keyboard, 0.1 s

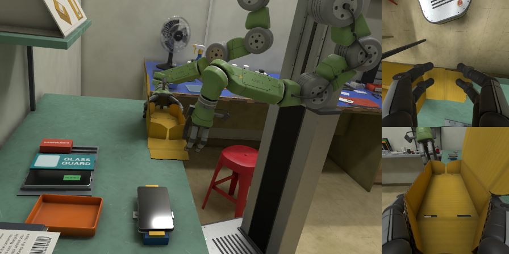R -47 465 1246, 15 28 -95, -99 -1 -16, 126, tips 18 -68 147, 18 75 143, -18 76 144, -18 -69 147. L 62 461 992, -18 97 15, 15 18 -97, 45, tips 18 30 147, 18 -31 147, -18 -31 147, -18 30 147. Base. Camera 1336, 5 38 92, 99 -13 0

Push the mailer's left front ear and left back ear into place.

R> x14 L> a13 f1 w2 i1 e1 l3
